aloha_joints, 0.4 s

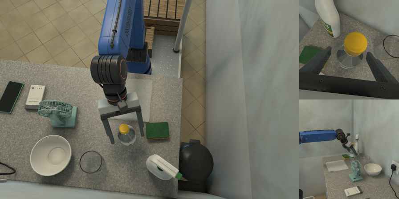R joints -1 -5 95 13 57 156, 900 -12 111, 54 20 -82, 35 -94 0, 100. Camera 1036 69 863, -36 -2 -93, -10 99 2
[-0.011, -0.089, 1.665, 0.229, 0.994, 2.726, 0.78]

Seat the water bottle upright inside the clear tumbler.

[-0.009, -0.088, 1.663, 0.231, 0.996, 2.725, 0.41]
